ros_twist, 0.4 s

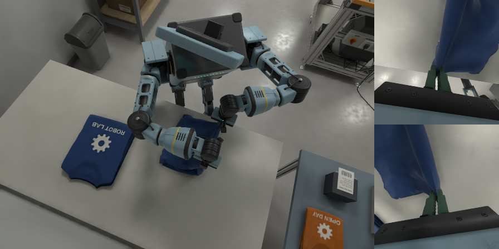R 567 -125 148, 0 -1 -100, 62 78 -1, 6. L 393 9 148, -1 0 -100, -61 -79 1, 7. Base. Camera 799 -307 1159, -40 14 -91, 24 97 4

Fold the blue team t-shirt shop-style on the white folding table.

right_twist: {linear: {x: 0.043, y: 0.059, z: -0.075}, angular: {x: -0.12, y: 0.09, z: 0.00}}
right_gripper: {position: 0.006}
left_twist: {linear: {x: 0.040, y: 0.059, z: -0.076}, angular: {x: -0.12, y: 0.09, z: 0.00}}
left_gripper: {position: 0.006}
cmd_vel: {linear: {x: 0.000, y: 0.000}, angular: {z: 0.000}}
